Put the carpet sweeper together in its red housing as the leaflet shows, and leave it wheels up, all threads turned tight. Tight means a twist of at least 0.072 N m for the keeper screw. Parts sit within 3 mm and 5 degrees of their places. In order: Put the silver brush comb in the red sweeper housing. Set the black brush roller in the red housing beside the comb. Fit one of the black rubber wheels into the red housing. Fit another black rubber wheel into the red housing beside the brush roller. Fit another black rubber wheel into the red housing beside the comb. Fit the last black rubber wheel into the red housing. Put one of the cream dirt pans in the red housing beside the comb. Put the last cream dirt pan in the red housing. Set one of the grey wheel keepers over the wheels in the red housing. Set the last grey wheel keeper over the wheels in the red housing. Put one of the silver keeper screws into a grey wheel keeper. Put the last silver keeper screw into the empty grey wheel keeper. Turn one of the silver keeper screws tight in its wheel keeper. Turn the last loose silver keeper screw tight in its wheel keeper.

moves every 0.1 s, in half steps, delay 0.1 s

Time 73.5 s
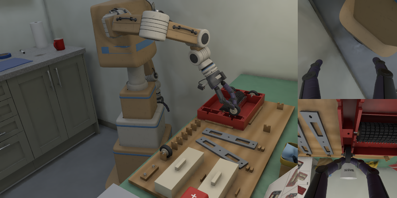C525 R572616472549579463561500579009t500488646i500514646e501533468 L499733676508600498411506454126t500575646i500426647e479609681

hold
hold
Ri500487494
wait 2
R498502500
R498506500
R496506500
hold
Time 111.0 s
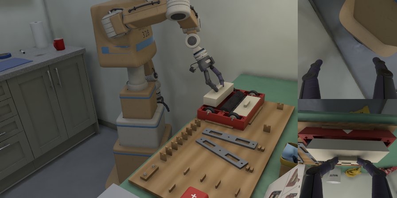C525 R568614513543584467561500579043t500470645i500530646e524522499 L499733676508600498411506454126t500575646i500426647e479609681

R496498496
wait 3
R498496500
hold
hold
R498502498502500500500
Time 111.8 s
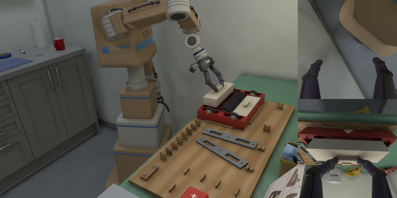C525 R568614513543584467561500579043t500470645i500530646e524522498 L499733676508600498411506454126t500575646i500426647e479609681

R496508498
R496512498
R496512500
R498508500
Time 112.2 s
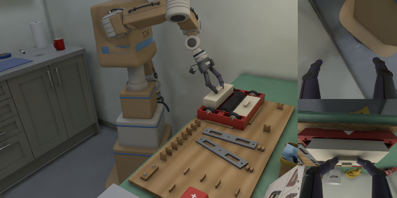C525 R568617512543584467561500579043t500470645i500530646e524524497 L499733676508600498411506454126t500575646i500426647e479609681

hold
hold
hold
R496508502
R494518502
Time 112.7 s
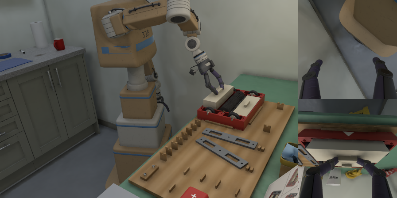C525 R568618513543584467561500579043t500470645i500530646e524525497 L499733676508600498411506454126t500575646i500426647e479609681

R494524502
R496526502
R498526500
R496522500
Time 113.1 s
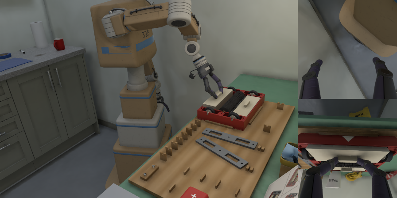C525 R567623513543584467561500579043t500470645i500530646e525529498 L499733676508600498411506454126t500575646i500426647e479609681

R496512500
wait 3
Rt500513497i500480495
Rt500500499i500499500
Rt500498500i500502500
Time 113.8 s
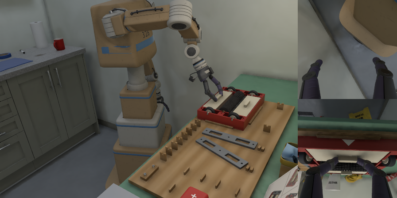C525 R567625513543584467561500579044t500470646i500531646e525530498 L499733676508600498411506454126t500575646i500426647e479609681

Rt500496500i500504500
Rt500495500i500505500
Rt500494500i500505500
Rt500496500i500503500
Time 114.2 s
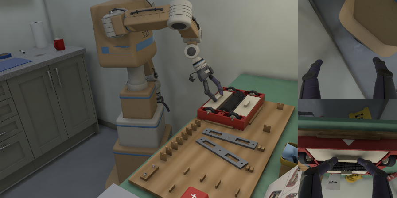C525 R567625513543584467561500579055t500464646i500536647e525530498 L499733676508600498411506454126t500575646i500426647e479609681

hold
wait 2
R498486500
R500472500
R500458500e494468498
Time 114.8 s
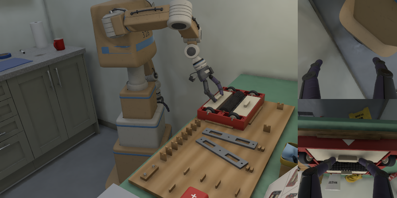C525 R567624513543584467561500579058t500462646i500537647e525529498 L499733676508600498411506454126t500575646i500426647e479609681

R498454500e494462502
R496458500
R496468500
R498482500
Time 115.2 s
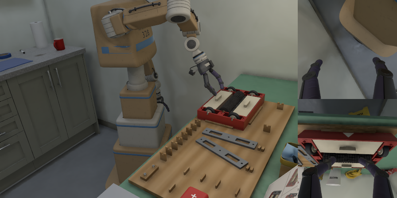C525 R567615513543584467561500580058t500462646i500537647e524522498 L499733676508600498411506454126t500575646i500426647e479609681

hold
hold
hold
Rt500498501i500502501
Rt500489503i500511502
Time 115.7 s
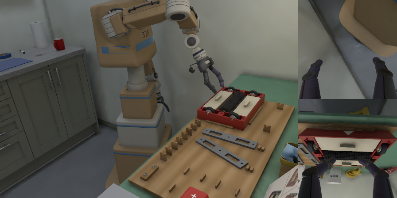C525 R567614513543584467561500579059t500462646i500537647e523522498 L499733676508600498411506454126t500575646i500426647e479609681

Rt500479503i500524502
Rt500470500i500531500
Rt500475498i500526498
Ri500516497
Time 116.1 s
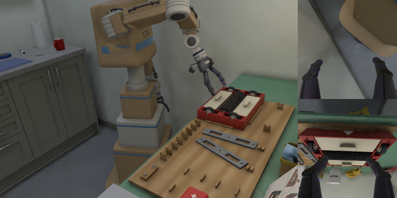C525 R567614513543584467561500579119t500432648i500567648e523522498 L499733676508600498411506454126t500575646i500426647e479609681

Rt500493498
hold
Rt500499500i500501500
B503498502
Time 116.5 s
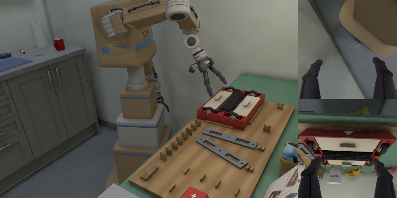C525 R567614513543584467561500579126t500425646i500574646e523522498 L499733676508600498411506454126t500575646i500426647e479609681

B511491507
B523481514
B533472519
B540467523
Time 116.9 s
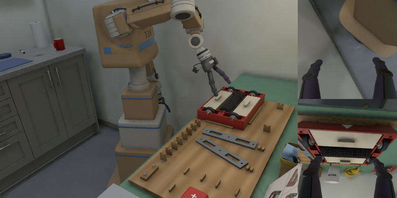C525 R579614507545584469557500582126t500425646i500574647e533522491 L504733667508600498413506451126t500575646i500426647e482609672

B541467524
B539469523
B530476518
B519484511
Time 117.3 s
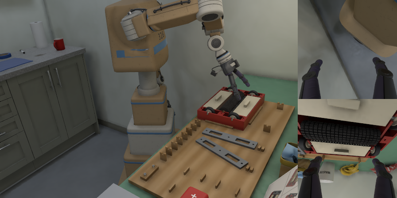C525 R595615499546584472553500585126t500425646i500574647e552522480 L511733655508600499416506446126t500575646i500426647e490609658

hold
hold
R496496504
hold
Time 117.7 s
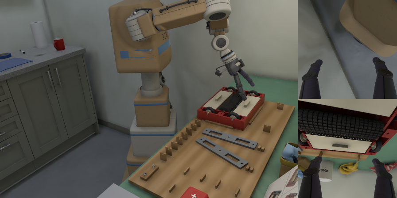C525 R596614499547584472552500585126t500425646i500574647e554522479 L511733654509600499417506445126t500575646i500426647e491609656

hold
hold
hold
hold
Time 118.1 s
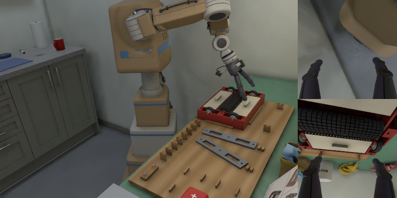C525 R596614498546584472552500585126t500425646i500574647e554522479 L512733654508600499416506445126t500575646i500426647e491609656

R484498486504500504500t500511500i500489500
R470500468506502510500t500512500i500488500
R452502444512504516500t500510499i500489499
R438502428514504522500t500507499i500490499
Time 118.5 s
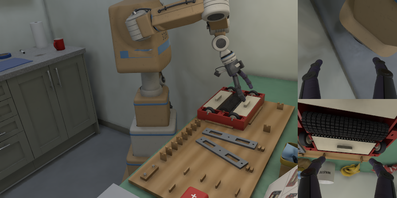C525 R591615493541588475553499585109t500437647i500562647e550521470 L512733654508600499416506445126t500575646i500426647e491609656

R426502414518506526500t500506500i500489500
R420504410520506528500t500506500i500488500e411500394
R418506408520506528500t500506500i500488500
R416504406520506528500t500507500i500488496
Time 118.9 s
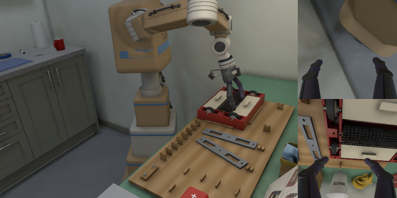C525 R573617472521597488557498582085t500446646i500547646e532522448 L512733654508600499417506445126t500575646i500426647e491609656

R418504408518506528500t500507500i500488491
R420510412518506528500t500508500i500488486
R436526430514504524500t500508497i500496493
R456542452510504518500t500508494i500497493
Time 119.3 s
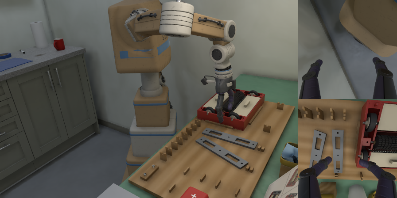C525 R560620457505600498560499580063t500454646i500534635e515527436 L512733654508600499417506445126t500575646i500426647e491609656

R476546474504502510500t500508491i500499497
R490540492t500507492e504530498
R496522500t500504494e502522498
Rt500503496
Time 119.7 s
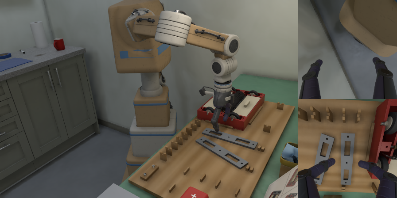C525 R556628454500600500561500580053t500464635i500533632e514532435 L512733654508600499416506445126t500575646i500426647e491609656

Rt500502496
Rt500502500i500498500
Rt500503502i500493498
Rt500501499i500500501
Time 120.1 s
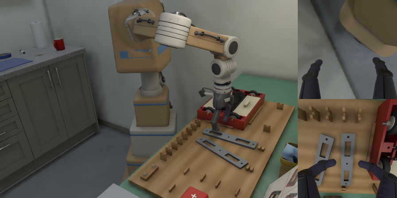C525 R556628454500600500561500580049t500466634i500531632e514532435 L512733654508600499416506445126t500575646i500426647e491609656

R500496502i500502500
R500496504t500500497
hold
hold
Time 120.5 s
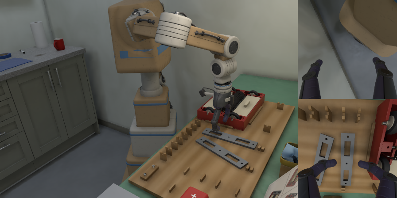C525 R557628454500600500561500580050t500467632i500533632e514532435 L512733654508600499416506445126t500575646i500426647e491609656

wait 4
R500512500
R500528498e504524498
R500536498
R498534498500502500500
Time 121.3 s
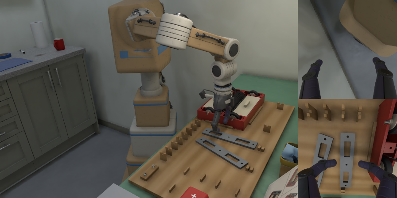C525 R557632454500600500561500580050t500467632i500533632e515536435 L512733654508600499416506445126t500575646i500426647e491609656

R498528500
R498524502
R498520500
R500518500
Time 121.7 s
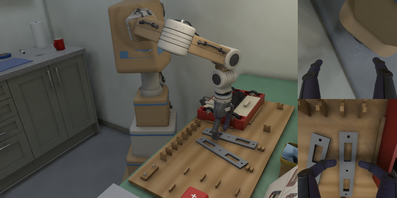C525 R557638453500600500561500579050t500467632i500533632e517538436 L512733654508600499416506445126t500575646i500426647e491609656

R498510502
Ri500500501
R498502502t500512499i500488500
hold
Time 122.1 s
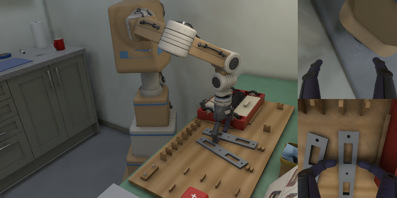C525 R557640453500600500561500579046t500469631i500532631e517539436 L512733654508600499416506445126t500575646i500426647e491609656

hold
Rt500502498i500496498
Rt500507496i500487494
Rt500513493i500479489
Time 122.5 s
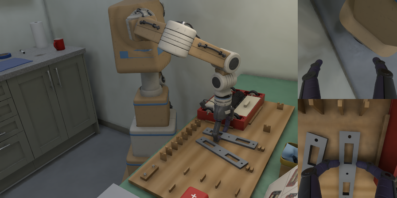C525 R557640454500600500561500579036t500474630i500527630e517539436 L512733654508600499416506445126t500575646i500426647e491609656

Rt500514493i500477489
Rt500514494
hold
hold
R498484502
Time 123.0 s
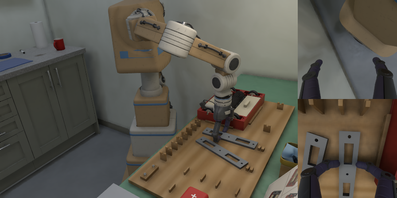C525 R557640453500600500561500579035t500475629i500527629e517539436 L512733654508600499416506445126t500575646i500426647e491609656

R498468502
R498460502
R498462502
R500474502
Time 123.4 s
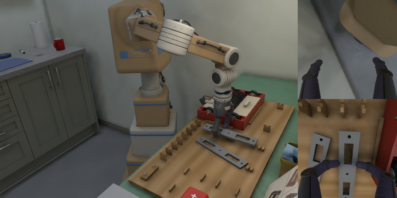C525 R557634453500600500561500579035t500475630i500526629e515536435 L512733654508600499416506445126t500575646i500426647e491609656

hold
R498496502
hold
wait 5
R498478500
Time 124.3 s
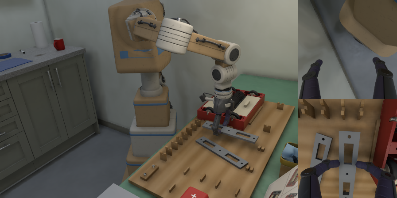C525 R557633453500600500561500579035t500475630i500526629e515536435 L512733654508600499416506445126t500575646i500426647e491609656

R500458504
R504444516
R512442532
R524460560
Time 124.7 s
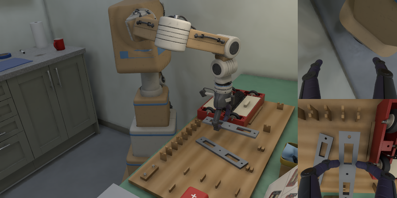C525 R557625455500600500561500579035t500475630i500526629e514533435 L512733654508600499416506445126t500575646i500426647e491609656

R536482584500498500500
R541496600
R541498604
R541498606500500498500t500515492i500478490
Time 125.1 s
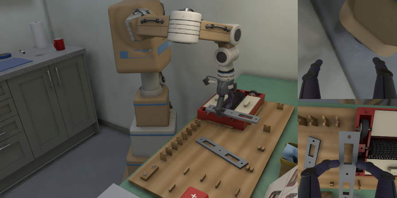C525 R565622472500600500560500580035t500475630i500526629e529531443 L512733654508600499416506445126t500575646i500426647e491609656

R541498604e580494570
R541498602500498498500
R541498604e570488582
R541498606e566486592
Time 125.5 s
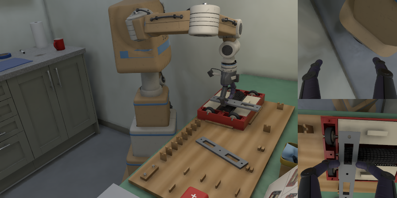C525 R574622493501600499560500580035t500475630i500526629e545530459 L512733654508600499416506445126t500575646i500426647e491609656

R541496600
R538496594500498498500
R532498582
R524498562
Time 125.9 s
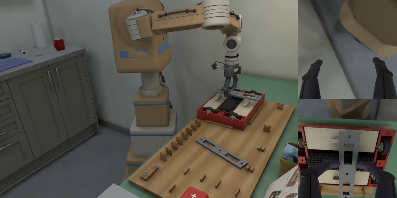C525 R582622513501600499559500581035t500475630i500526629e555529477 L512733654508600499416506445126t500575646i500426647e491609656

R518498542500500498500
R508498522
hold
hold
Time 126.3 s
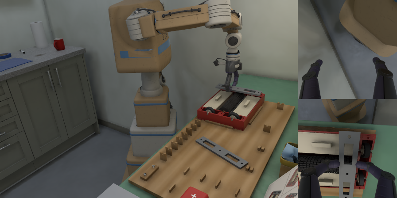C525 R585623521501600499559500581035t500475630i500526629e557530482 L512733654508600499416506445126t500575646i500426647e491609656

hold
hold
hold
R498498496
hold
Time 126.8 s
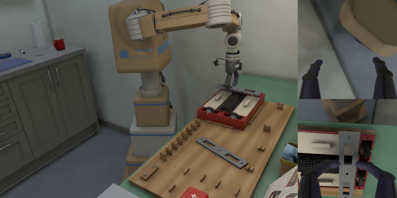C525 R585623521502600499559500581035t500475630i500526629e557530482 L512733654508600499416506445126t500575646i500426647e491609656

R496498496
hold
hold
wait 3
R508500512
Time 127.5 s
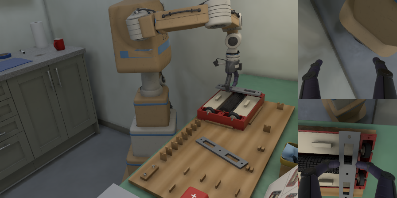C525 R585623521502600499559500581035t500475630i500526629e556530482 L512733654508600499416506445126t500575646i500426647e491609656

R518502524
R528504534
R532504538498502498500
R526502534
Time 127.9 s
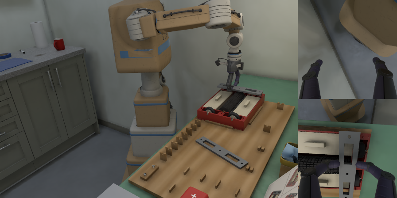C525 R590624526501600499559500581035t500475630i500526629e559532490 L512733654508600499416506445126t500575646i500426647e491609656

R520500528
R510500514
hold
hold
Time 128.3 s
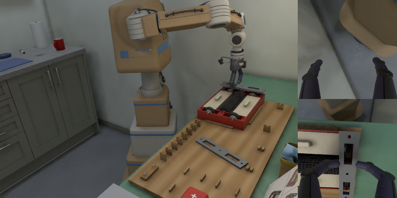C525 R593625531502600498560501580035t500475630i500526629e559533496 L512733654508600499416506445126t500575646i500426647e491609656

hold
R498502498
R498508498
R498512498
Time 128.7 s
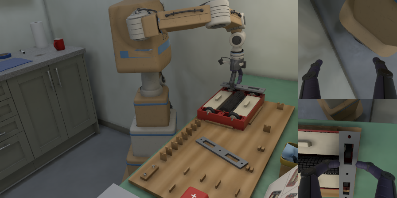C525 R594626530502600498560500580035t500475630i500526629e559533495 L512733654508600499416506445126t500575646i500426647e491609656

R498510498
hold
hold
hold
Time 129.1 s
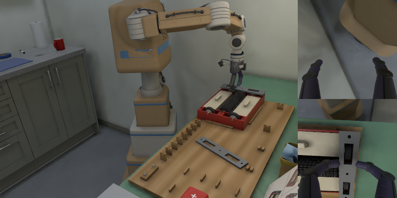C525 R594627530502600498560500580035t500475630i500526629e560534496 L512733654508600499416506445126t500575646i500426647e491609656

R500498502
hold
R500498502
hold
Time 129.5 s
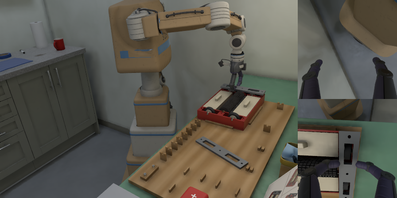C525 R594627531502600498560500580035t500475630i500526629e560535496 L512733654508600499416506445126t500575646i500426647e491609656

Ri500478491
hold
hold
R496496496
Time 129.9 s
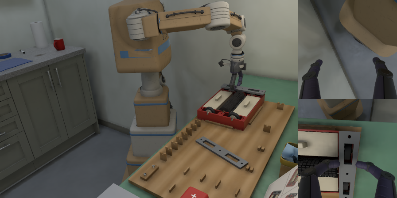C525 R594627531502600498560500580035t500475630i500526630e560535497 L512733654508600499416506445126t500575646i500426647e491609656

R494496494
hold
hold
hold
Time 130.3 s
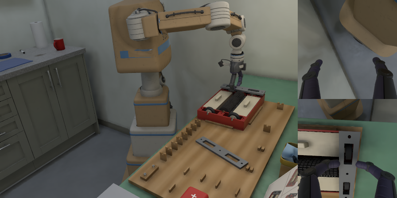C525 R594627530502600498560500580035t500475630i500527630e560534496 L512733654508600499416506445126t500575646i500426647e491609656

R498502500
R498506500
R496510498
R496508498
R498504498
